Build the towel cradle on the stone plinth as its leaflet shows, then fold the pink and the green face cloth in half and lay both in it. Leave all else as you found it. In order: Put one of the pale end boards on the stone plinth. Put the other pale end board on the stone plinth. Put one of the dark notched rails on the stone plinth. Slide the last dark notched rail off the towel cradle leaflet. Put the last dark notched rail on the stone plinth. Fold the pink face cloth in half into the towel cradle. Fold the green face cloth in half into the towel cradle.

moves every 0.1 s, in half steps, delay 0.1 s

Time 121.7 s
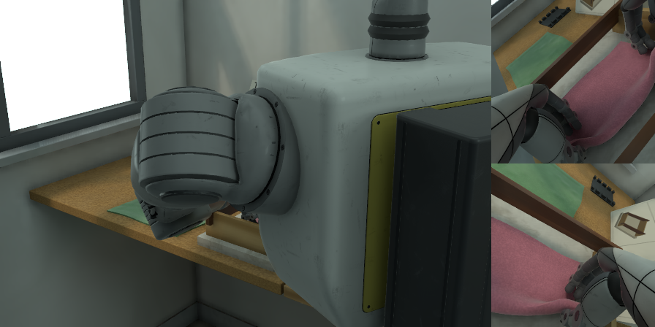C519 R539651619520597484443525578024t515531634i525571635m507571635r489544571e596605538 L506651578520597484557475422024t515469634i526429636m507429636r489456572e465597488

R489436504507500508500 L489438504507500508500
R486416507510500511500 L486418507508500510500
R476412509511500513500t500498500i500503500m500502500 L476414509509500512500t500502500i500498500m500499500
R452420513510500516500t499494500i500506500m500506500 L455420512510500516500t499505500i500495500m500495500e471458515
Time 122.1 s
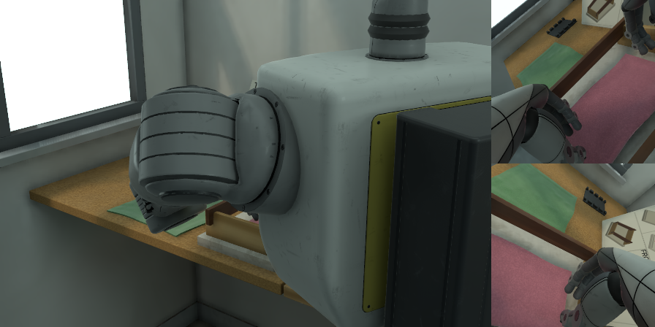C519 R536638621514598489442517580024t515531634i526570635m507571635r489544571e597602539 L504639580515598489558482421024t515469634i525430636m507429636r489456572e462592490

R428436518509498514500t499491500i500509500m500509500 L429436515512500515500t499508500i500492500m500492500
R405456519511498513500t498489500i500511500m500511500 L407456519511500513500t498510500i500490500m500489500
R400470517511498513500m500508500 L402472518509498512500t499509500i500490500m500491500
R415480512508498510500t499495500i500505500 L417482513508498510500i500494500
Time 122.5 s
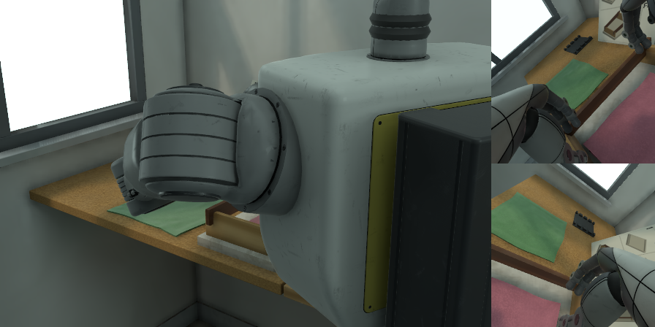C519 R520627626504600496440506580045t514520634i526582635m507582635r489544571e586598543 L488627585505600497560495420043t514478635i525420636m507419636r489456572e452587490

R443486508507500508500 L445486507507498508500
R474492503 L473492501
L493494498501500502500
hold
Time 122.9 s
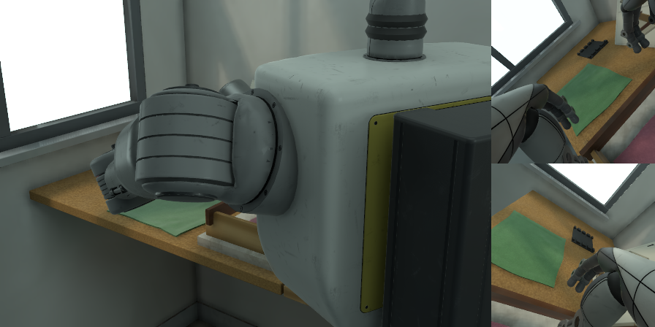C519 R510625628500600500440500580051t513517634i526584635m507584635r489544571e581597543 L478625587500600500561500421050t513482634i525416636m507416636r489456572e448586489

hold
L499500496 B501501500
B506503500
B513507500
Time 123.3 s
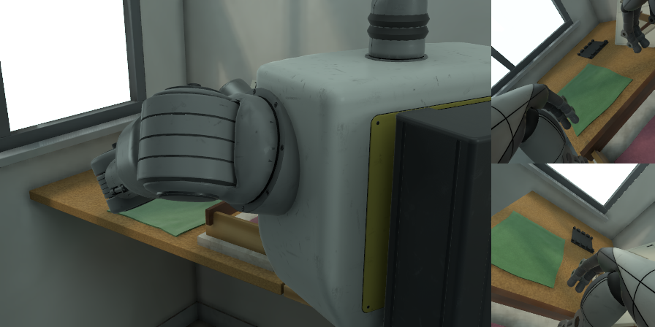C519 R510625628500600500440500580051t513517634i526584635m507584635r489544571e580597544 L478625587500600500561500421050t513482634i525416636m507416636r489456572e447586490

B522511500
B530516499
B538519499
B543522499
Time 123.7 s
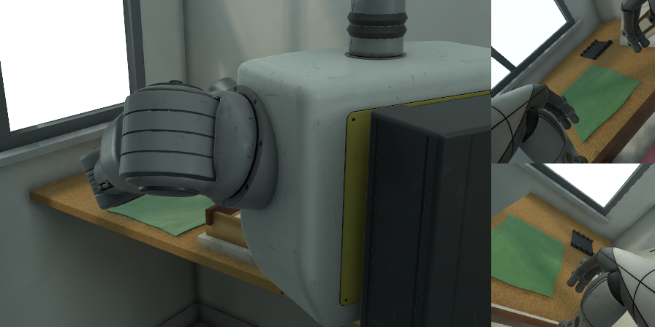C519 R501625635500600500440500580051t513517634i526584635m507584635r489544571e569597551 L469625593500600500561500420050t513482634i525416636m507416636r489456572e437586497

B546523500
B547524499
B548525499
B546524499
